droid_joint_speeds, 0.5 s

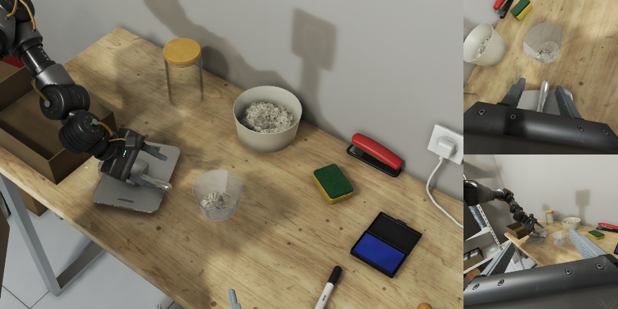R joints 44 38 -39 113 -47 24 -122, 460 -49 1166, -8 99 -7, 100 8 4, 110. L joints 64 87 -110 139 -2 -53 -129, 392 416 970, 68 2 -74, -48 -74 -46, 60. Torso joints 829. Camera 470 -540 2080, 7 66 -75, 99 -12 -1

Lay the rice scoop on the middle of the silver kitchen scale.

[0.00, 0.00, 0.00, 0.00, 0.00, 0.00, 0.00, 0.00, 0.11, 0.05, 0.10, 0.09, -0.36, 0.00, 0.27, 0.45, 0.000]
